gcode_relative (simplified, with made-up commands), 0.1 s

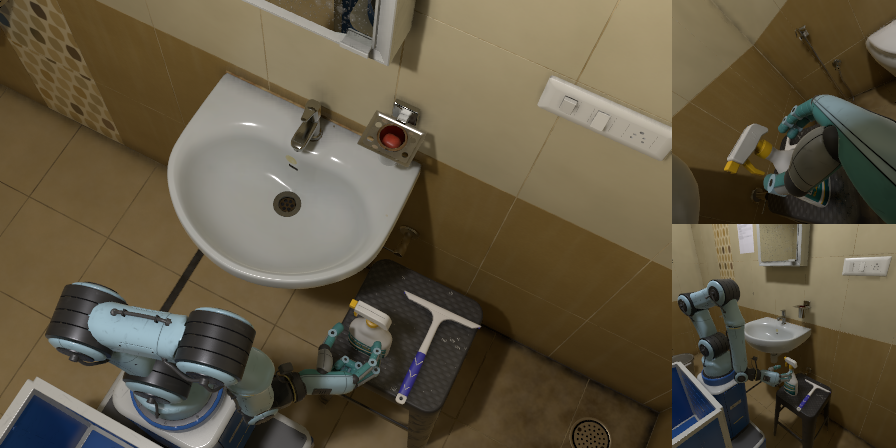R 517 -294 654, 97 2 -24, 0 -99 -11, 71, tips 18 11 148, 29 100 149, 7 100 149, -12 48 79, -25 47 71. Camera 74 -446 2456, 34 17 -93, 47 -88 1

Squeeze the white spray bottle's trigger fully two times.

G91 G1 X10.0 Y0.2 Z-1.5 A0.0 B0.0 C-0.2 S71.3
